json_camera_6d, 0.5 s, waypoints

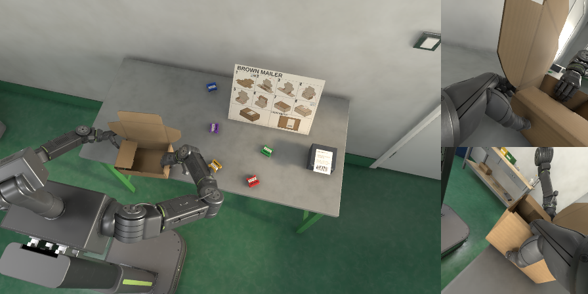R -254 97 1535, -13 40 91, -99 -12 -8, 4, tips 14 30 103, 18 46 104, 4 47 104, -10 46 102, -23 48 92. L -467 -19 1561, 73 65 19, -60 75 -27, 56, tips 12 -2 105, 18 -71 105, 3 -70 105, -11 -71 102, -23 -73 92. Base. Camera 2237, -3 -41 -91
{"right": {"position": [-0.254, 0.097, 1.535], "rotation": [-0.079, 0.906, -0.415, -0.989, -0.124, -0.083], "gripper": 0.004, "thumb": [0.014, 0.030, 0.103], "index": [0.018, 0.046, 0.104], "middle": [0.004, 0.047, 0.104], "ring": [-0.010, 0.046, 0.102], "little": [-0.023, 0.048, 0.092]}, "left": {"position": [-0.467, -0.019, 1.561], "rotation": [0.320, -0.083, -0.944, -0.602, 0.752, -0.270], "gripper": 0.056, "thumb": [0.012, -0.002, 0.105], "index": [0.018, -0.071, 0.105], "middle": [0.003, -0.070, 0.105], "ring": [-0.011, -0.071, 0.102], "little": [-0.023, -0.073, 0.092]}, "base": [0.000, 0.000, 0.000]}

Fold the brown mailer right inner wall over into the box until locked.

{"right": {"position": [-0.254, 0.098, 1.536], "rotation": [-0.078, 0.906, -0.416, -0.989, -0.123, -0.081], "gripper": 0.000, "thumb": [0.016, 0.052, 0.093], "index": [0.017, 0.035, 0.100], "middle": [0.004, 0.043, 0.103], "ring": [-0.010, 0.042, 0.100], "little": [-0.023, 0.046, 0.092]}, "left": {"position": [-0.466, -0.019, 1.561], "rotation": [0.314, -0.090, -0.945, -0.601, 0.752, -0.271], "gripper": 0.055, "thumb": [0.013, -0.002, 0.105], "index": [0.018, -0.070, 0.105], "middle": [0.003, -0.071, 0.105], "ring": [-0.011, -0.071, 0.102], "little": [-0.023, -0.072, 0.092]}, "base": [0.000, 0.000, 0.000]}
